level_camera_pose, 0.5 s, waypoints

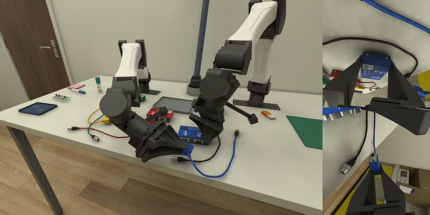R 51 280 321, 81 39 -44, 44 -90 0, 15. L 145 318 427, -40 91 11, -25 1 -97, 60. Camera 1138, -1 44 90, 100 2 0
R513570330581539456544410500015 L536579357460591511475501403060

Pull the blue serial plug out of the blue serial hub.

R513570330581539456544410500005 L536580357460591511475501403075
